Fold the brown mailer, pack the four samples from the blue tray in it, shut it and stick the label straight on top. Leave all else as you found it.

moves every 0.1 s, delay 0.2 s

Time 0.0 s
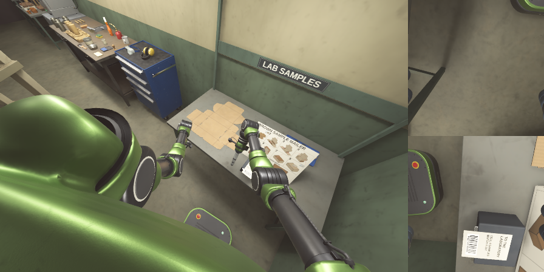C556 R558707352500600500551500586126t500425646i512574647m488574647e561627284 L463736375500600500449500414126t500575645i512426647m488426647e464649310 E530556

R500499498 L500499499
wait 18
B501502500
B503506499
B506513497
B509520495
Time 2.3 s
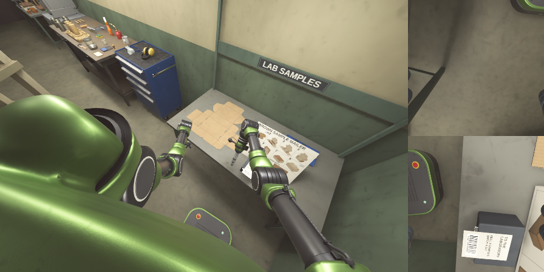C556 R557707352500600500551500586126t500425646i512574647m488574647e560626284 L463736376500600500449500414126t500575645i512426647m488426647e464649310 E530556

B513526494
B516532494
L499500500 B518538493
B520544491
B523548489
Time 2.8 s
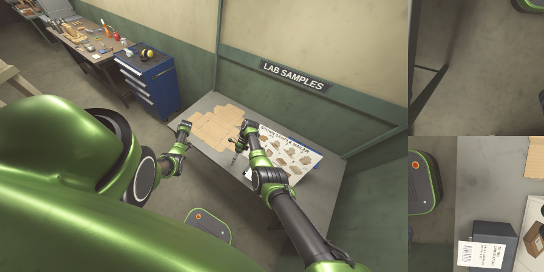C556 R557707353500600500551500586126t500425646i512574647m488574647e560626286 L463735376500600500449500414126t500575645i512426647m488426647e464649311 E530556

B526552489
B527556488
B529560487
B530562487
B531564487
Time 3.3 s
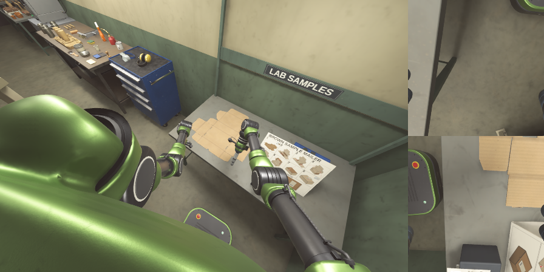C556 R557707353500600500551500586126t500425646i512574647m488574647e560626285 L463735376500600500449500414126t500575645i512426647m488426647e464649311 E530556

B531565486
B532565486
B532565486
B531564486
B530563486
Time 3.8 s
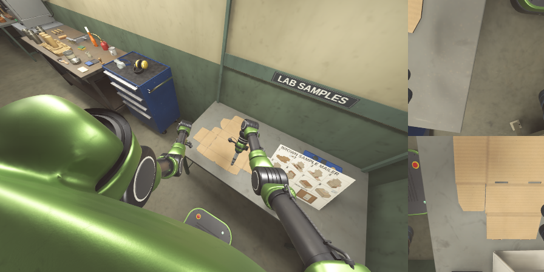C556 R558707352500600500551500586126t500425646i512574647m488574647e561626284 L463736375500600500449500414126t500575645i512426647m488426647e465649310 E530556

B529561488
B528558488
B526554489
B524550489
B522545490
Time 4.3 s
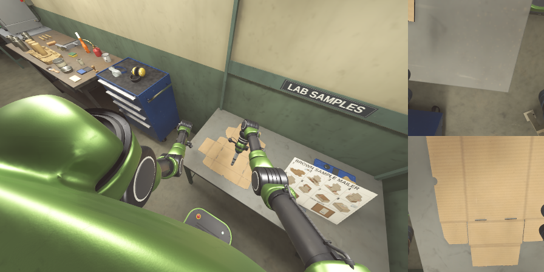C556 R558707352500600500551500586126t500425646i512574647m488574647e561627284 L463736375500600500449500414126t500575645i512426647m488426647e465649309 E530556

B520540491
B517534493
B514529494
B511523495
B507516497
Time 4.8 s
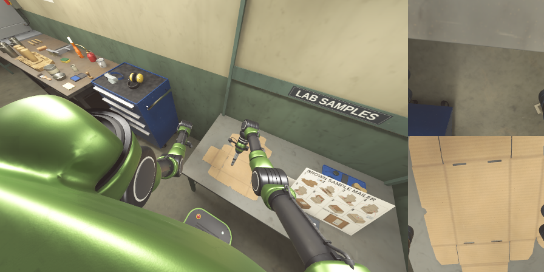C556 R558707352500600500551500586126t500425646i512574647m488574647e561627283 L464736375500600500449500414126t500575645i512426647m488426647e465649309 E530556

B504509498
hold
hold
hold
hold
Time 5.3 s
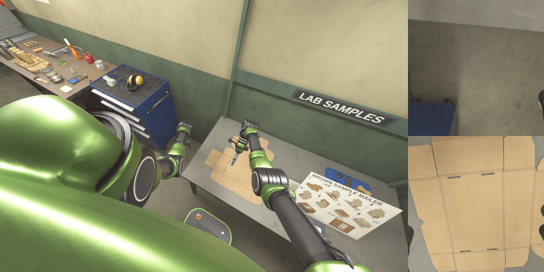C556 R558707351500600500551500586126t500425646i512574647m488574647e562627283 L464736375500600500449500414126t500575645i512426647m488426647e465649308 E530556

hold
hold
hold
hold
hold
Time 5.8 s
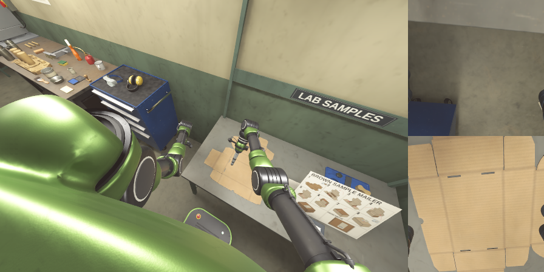C556 R557707352500600500551500586126t500425646i512574647m488574647e561626284 L463736375500600500449500414126t500575645i512426647m488426647e464649310 E530556

R512499500503507500500t500502500i500498500m500498500 L512496508506495499500t500497500i500503500m500503500
R523500503505514500500t500511500i500489500m500489500 L523494518511490499500t500489500i500511500m500511500
R532501505507520499500t500512500i500488500m500488500 L532492525515486498500t500488500i500512500m500512500
R535501504507522500500t500511499i500489499m500489499 L535490526515485497500t500489500i500511500m500511500
R536501503507522500500t500510499i500490499m500490499 L536488524515484496500t500489500i500511500m500511500
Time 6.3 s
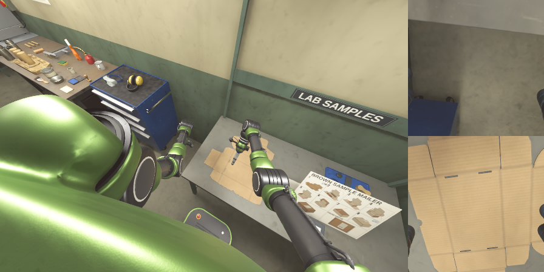C556 R560707353500600502555498583125t500428646i512570647m488570647e562628283 L466735378501600504453504412124t500571646i512430647m488430647e465649310 E530556

R536499502507522500500t500511500i500489500m500489500 L537487523514482495500t500489500i500511500m500511500
R536498500507523500500t500512500i500488500m500488500 L538486521514481494500t500489500i500511500m500511500
R536497499507523500500t500504500i500497500m500497500 L539485520513481493500t500497500i500499500m500499500
R536497497507523501500t500513500i500490500m500490500 L540483517512481493500t500493500i500506500m500506500
R536496496507523501500t500501500i500499500m500499500 L540482515510481492500t500498500i500503500m500503500
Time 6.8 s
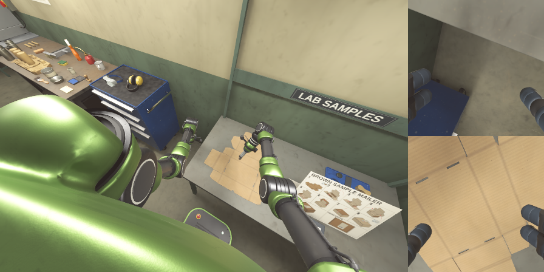C556 R573708355502599510576492564092t500445645i512554647m488554647e569633276 L479731388501597523473522406092t500555646i512446647m488446647e468649309 E530556

R536496495506523502500t500512500i500490500m500490500 L539482512509481491500t500496500i500504500m500504500
R536495494506523502500t500499500i500499500m500499500 L538482510507481491500
R535494493506523502500 L538481507506480490500t500487499i500509500m500509500
R534493491506523503500 L540481505504480489500t500499500i500502500m500502500
R534492490506523503500i500502500m500502500 L541480503503480488500t500492499i500507499m500507499
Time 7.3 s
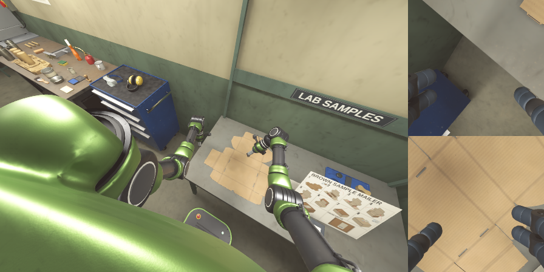C556 R589706355505598518594489533070t500457646i512543647m488543647e574638269 L496724396503592539504539408080t500548646i512452647m488452647e471649308 E530556

R533491489506522504500 L542480501502480488500t500505500i500498500m500498500
R533491488506522504500 L542478498501480488500
R532490487506522504500 L542479495499480487500i500497500m500497500
R531489486506523505500 L541479493497481487500
R530488485506523505500 L540480491496482487500
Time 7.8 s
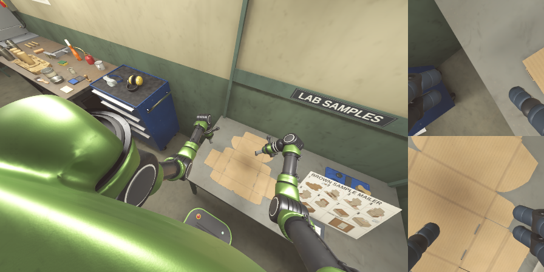C556 R602703351508597524600492501076t500453646i512546647m488546647e578643260 L513716398504590544536539415072t500545645i512456647m488456647e474649307 E530556

R529488484506522506500 L540478489495482487500
R529487483506522506500 L541478486493482486500
R528487482506522506500 L541478484492483486500
R526486482506520506500 L541478482491484487500
R518490486504514504500 L540478480490485487500
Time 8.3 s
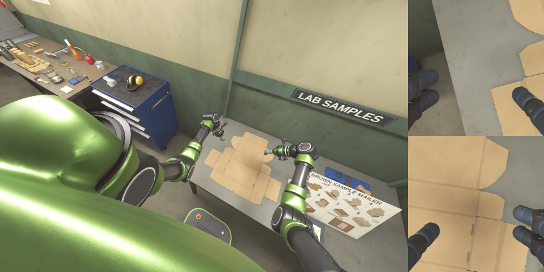C556 R615699346509595529595501469076t500453646i512546647m488546647e580647251 L529708394509591540563526427075t500547646i512454647m488454647e477649306 E530556

R510493492503508502500 L539477478489485487500
L539476477488486487500
L537477477487488487500
L526483482490491490500
R499499499500500500500
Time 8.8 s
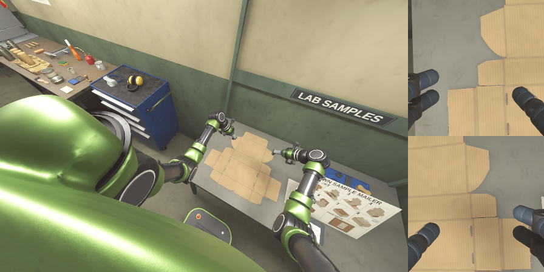C556 R622695341509594532587508452076t500453646i512546647m488546647e579649246 L546699387518594530580504441075t500547646i512454647m488454647e479650305 E530556

L504496495
R499499499
hold
hold
hold
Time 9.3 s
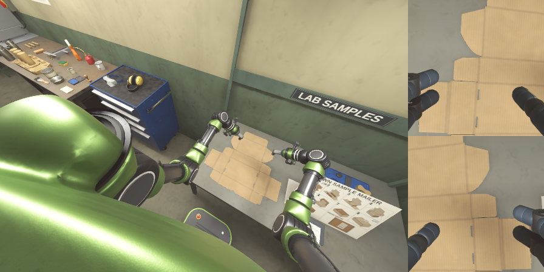C556 R622695341509594532587508452076t500453646i512546647m488546647e579649246 L553695382524594523585492448075t500547646i512454647m488454647e480650304 E530556

hold
R499499499
L498499499
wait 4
R499502499e501503502 L500503499e501502502
R499508499e501509502 L500509499e501508502
R499517499e501517502 L500517499e501517502
R499525499e501523502 L499524499e501523502
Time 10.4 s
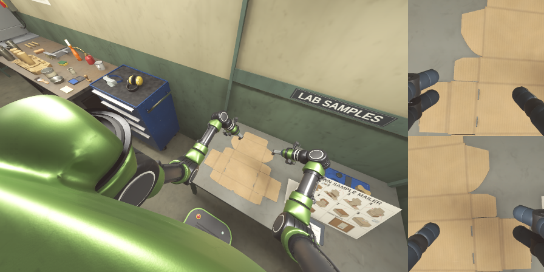C556 R622695341509594532587508452076t500453646i512546647m488546647e579649246 L552695382524594523585492448075t500547646i512454647m488454647e480650304 E530556

R499532499e501526502 L499531499e501526501
R499532499e501527502 L499532499e501527501
R499530499e501527502 L499531499e501527502
R499528499e501527502 L499528499e501527502
R500527499e501527502 L499527499e501527502
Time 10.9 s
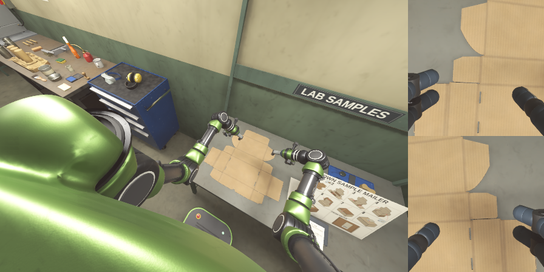C556 R622697341509594532587508452076t500453646i512546647m488546647e579649246 L553697382524594523585492447075t500547646i512454647m488454647e480650304 E530556

R500527499e501527502 L500527499e501527502
R500526499e501527502 L500526499e501527502
R499527499e501527502 L500527499e501527502
R499526499e501527502 L499526499e501527502
R499527499e501527502 L499527499e501527502
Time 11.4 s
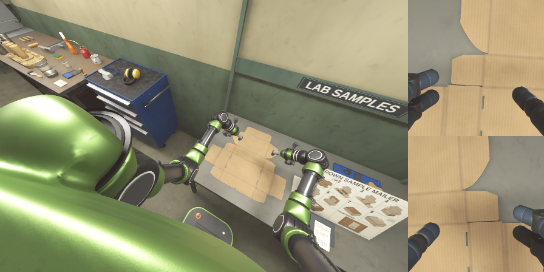C556 R622697341509594532587508452076t500453646i512546647m488546647e579651246 L553697382524594523585492447075t500547646i512454647m488454647e480651304 E530556

R499526499e501527502 L499526499e501527502
R499525499e501527502 L499526499e501527502
R499522499e501527502 L499522499e501527502
R499516499e501522502 L499516500e501522502
hold
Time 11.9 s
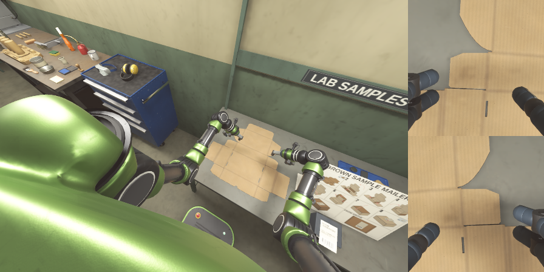C556 R622697341509594532587508452076t500453646i512546647m488546647e579649246 L553697382524594523585492447075t500547646i512454647m488454647e480650304 E530556

hold
L500500499
hold
hold
R500500500
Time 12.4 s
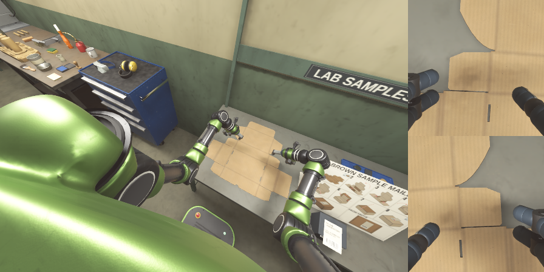C556 R622695341509594533587508452076t500453646i512546647m488546647e579649246 L553695382524594523585492448075t500547646i512454647m488454647e480650304 E530556

hold
E488501
E461503
E428505
E404507
E398508
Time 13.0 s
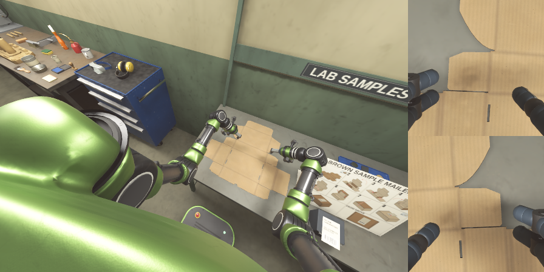C556 R617695347508594533589508456076t500453646i512546647m488546647e579649249 L546695384523594524587492451075t500547646i512454647m488454647e477650303 E528556

E415507
E446504
hold
hold
hold
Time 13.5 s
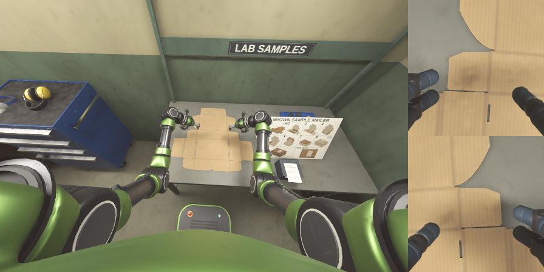C558 R556695386493594533600508499076t500453646i512546647m488546647e564649282 L476695389510594532599492494075t500547646i512454647m488454647e449649285 E502558

hold
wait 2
R500514498 L499514498
R499529498 L499529497
R499542498 L499542497
R498544499 L499544497
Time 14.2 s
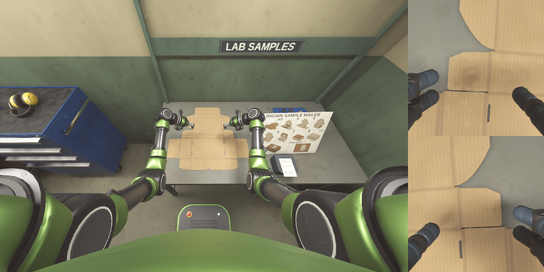C558 R551695388492594533600508503076t500453646i512546647m488546647e562649284 L471695388509594532600492497075t500547646i512454647m488454647e447649284 E500558

R499540499 L499540498
R499533498 L499533498501500501500
R500521498 L499521498
hold
hold
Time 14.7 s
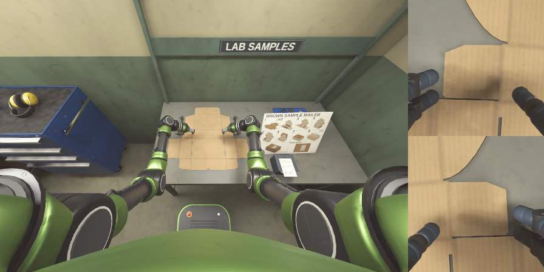C558 R550712387491594532600508503076t500453646i512546647m488546647e562648284 L470712387509594532600492497075t500547646i512454647m488454647e447649284 E500558

L500500499
hold
hold
R499500499 L500500499
R499502499 L500502499
R499504499 L500504499
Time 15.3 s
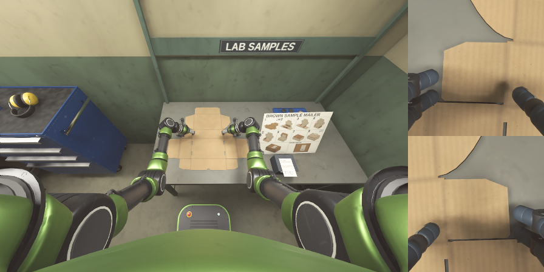C558 R550714387492594533600508503076t500453646i512546647m488546647e562648284 L470714387508594533600492497075t500547646i512454647m488454647e447649284 E500558

R500505499 L500506499
R500506499 L500506499
R500506499 L500506499
R500506499 L500505499
R500499499 L500499499
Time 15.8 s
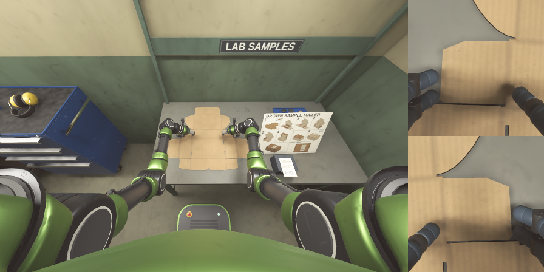C558 R550717387492594533600508503076t500453646i512546647m488546647e562648285 L470717387508594533600492497075t500547646i512454647m488454647e447649284 E500558

hold
hold
hold
hold
hold
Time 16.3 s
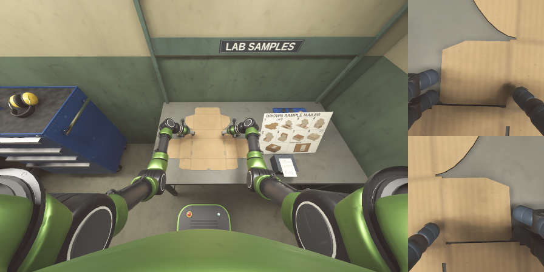C558 R550717387492594533600508503076t500453646i512546647m488546646e562648285 L470717387508594533600493497075t500547646i512454647m488454646e447649284 E500558

R497500494 L500499493500500499500
R494500489 L500500487
R489500481 L495500480
R484500475 L489500476500500499500
R480500473 L483500475
R479500475 L481500476
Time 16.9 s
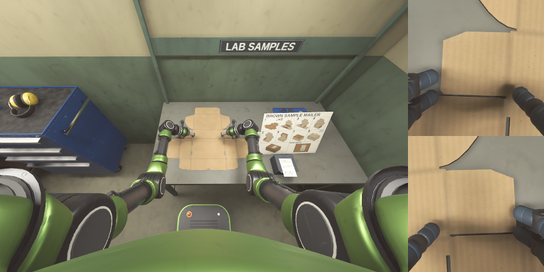C558 R548717384492594533600508503076t500453646i512546647m488546647e561649282 L470717383509594533600492497075t500547646i512454647m488454646e447650281 E500558

R483500482 L483500483
R488500489 L487499491
R494499498 L491498500m500499500
R499496505500500501500m500497501 L493495506
R502486507 L495486507
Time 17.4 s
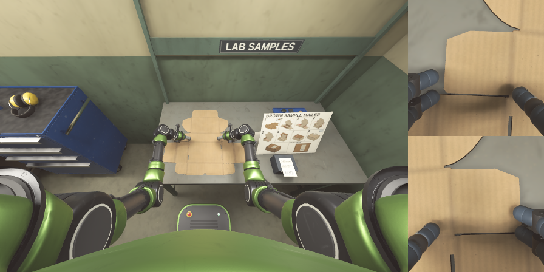C558 R542717377492594533600508503077t500453646i512546647m488548647e559653274 L463717377509594532600491497075t500547646i512454647m488455646e445653274 E500558

R503477506m500497500 L497477505
R502478502m500499500 L499479502
hold
Rm500501500 L500495499
hold
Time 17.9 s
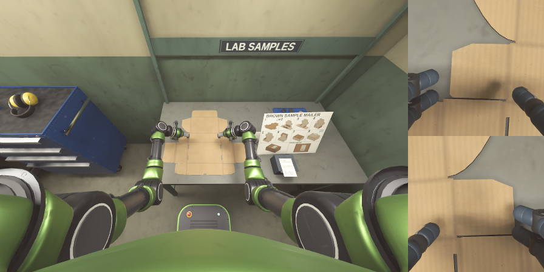C558 R542711378491594533600508503075t500453646i512546647m488545647e559653274 L462711378509594532600491497076t500547646i512454647m488454646e445653274 E500558

R500499500
hold
L500499499
hold
hold
L501499499
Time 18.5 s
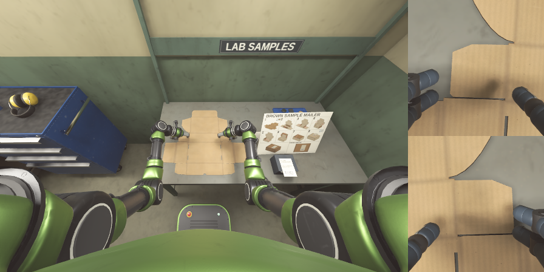C558 R542710378491594533600508503075t500453646i512546647m488545647e559653274 L462710379509594532600491497076t500547646i512454647m488454646e445652275 E500558

hold
hold
R489502484494500498500t500491500i500509500m500509500 L499504503494501498500t500492492i500508491m500509491
R478504468487500497500t500488500i500512500m500513500 L497509506488501497500t500488486i500512486m500512486
R469507454482500496500 L495513509483501495500t500487485i500513485m500513485
R467508450481501495500 L494514510481501495500t500494496i500501500m500501500
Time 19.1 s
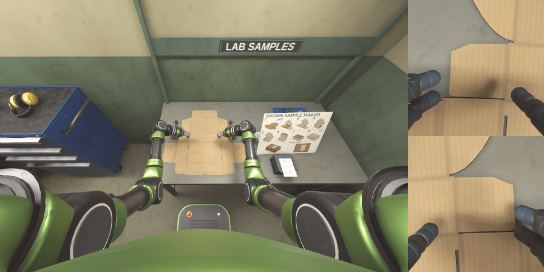C558 R540711377492595530600508502083t500449646i512550647m488549647e559653274 L462711379510595530599490497066t500542642i512459643m488459643e445652276 E500558

R467508450481501495500 L494515510480501495500t500492498i500505499m500506499
R468509452481501495500 L495513509481501495500t500500499i500500499m500500499
R477511465486501496500 L497509506486501497500t500492496i500508495m500508495
R487514480 Lt500487493i500510495m500510495
R496516491 L500500500t500501498i500500498m500500498
